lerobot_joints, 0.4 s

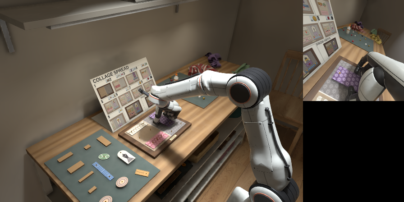R joints 6 23 101 -64 59 100, 669 -190 32, 20 0 -98, 3 -100 0, 30, tips 24 32 157, 24 102 158, 9 64 89, -15 61 79, -31 60 72. Torso joints 379. Base. Camera 76 600 790, 54 -64 -54, -75 -66 3
{"j1.pos": 6.3, "j2.pos": 22.6, "j3.pos": 101.4, "j4.pos": -64.2, "j5.pos": 58.8, "j6.pos": 100.5, "grip.pos": 22, "thumb_x.pos": 23.6, "thumb_y.pos": 31.6, "thumb_z.pos": 157.4, "index_x.pos": 23.5, "index_y.pos": 102.1, "index_z.pos": 157.5, "middle_x.pos": 8.8, "middle_y.pos": 64.1, "middle_z.pos": 89.3, "ring_x.pos": -14.7, "ring_y.pos": 60.7, "ring_z.pos": 79.1, "little_x.pos": -31.4, "little_y.pos": 59.8, "little_z.pos": 71.9, "t1.pos": 379.2, "forward.pos": 0.0, "left.pos": 0.0, "turn_left.pos": 0.0}

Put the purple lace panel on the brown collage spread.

{"j1.pos": 6.1, "j2.pos": 23.3, "j3.pos": 101.1, "j4.pos": -64.6, "j5.pos": 59.4, "j6.pos": 100.4, "grip.pos": 11, "thumb_x.pos": 24.0, "thumb_y.pos": 38.7, "thumb_z.pos": 155.2, "index_x.pos": 24.3, "index_y.pos": 96.1, "index_z.pos": 155.7, "middle_x.pos": 8.8, "middle_y.pos": 64.2, "middle_z.pos": 89.4, "ring_x.pos": -14.2, "ring_y.pos": 60.4, "ring_z.pos": 79.4, "little_x.pos": -30.3, "little_y.pos": 59.1, "little_z.pos": 72.7, "t1.pos": 379.3, "forward.pos": -0.1, "left.pos": -0.1, "turn_left.pos": 0.0}
